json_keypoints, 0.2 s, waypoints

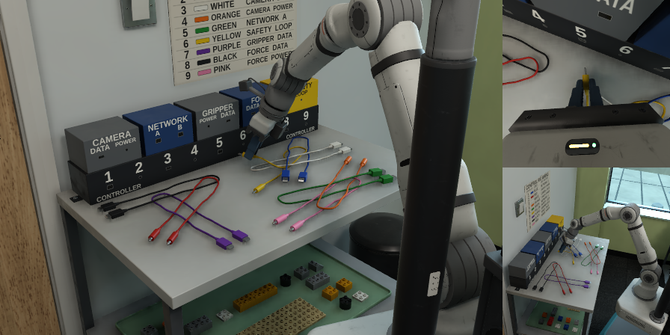R 662 137 40, 30 32 -90, 75 -66 1, 11. Camera -541 491 574, 87 -26 -42, -29 -96 -2
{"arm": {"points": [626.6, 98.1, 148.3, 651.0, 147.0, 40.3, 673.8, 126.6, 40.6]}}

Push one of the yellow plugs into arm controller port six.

{"arm": {"points": [644.2, 94.9, 146.5, 684.7, 131.0, 38.9, 695.3, 113.6, 39.0]}}
